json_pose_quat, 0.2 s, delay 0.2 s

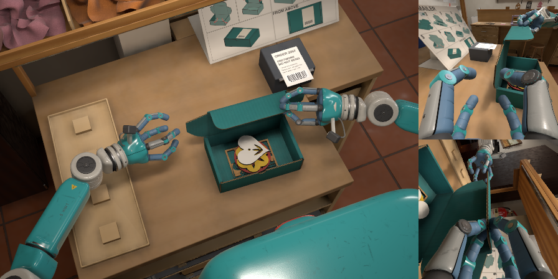R 437 -106 196, 41 91 -7, 76 -30 58, 4, tips 0 -7 123, 9 0 123, 0 10 123, -7 0 122. L 489 163 153, 26 -95 -18, -65 -31 69, 50, tips 0 31 123, 32 0 123, 0 -32 124, -32 0 123. Base. Camera -56 225 1168, 43 -13 -89, -33 -94 -2
{"right": {"position": [0.437, -0.106, 0.196], "rotation": [0.181, -0.463, -0.565, -0.658], "gripper": 0.004, "thumb": [0.000, -0.007, 0.123], "index": [0.009, 0.000, 0.123], "middle": [0.000, 0.010, 0.123], "ring": [-0.007, 0.000, 0.122]}, "left": {"position": [0.489, 0.163, 0.153], "rotation": [0.551, 0.744, -0.196, 0.323], "gripper": 0.050, "thumb": [0.000, 0.031, 0.123], "index": [0.032, 0.000, 0.123], "middle": [0.000, -0.032, 0.124], "ring": [-0.032, 0.000, 0.123]}, "base": [0.000, 0.000, 0.000]}

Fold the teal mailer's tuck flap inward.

{"right": {"position": [0.442, -0.105, 0.173], "rotation": [0.097, -0.368, -0.590, -0.712], "gripper": 0.000, "thumb": [0.000, 0.000, 0.119], "index": [-0.004, 0.000, 0.116], "middle": [0.002, -0.002, 0.117], "ring": [0.002, 0.000, 0.117]}, "left": {"position": [0.490, 0.163, 0.153], "rotation": [0.552, 0.744, -0.196, 0.323], "index": [0.031, 0.000, 0.123], "middle": [0.000, -0.032, 0.123], "ring": [-0.031, 0.000, 0.123]}}
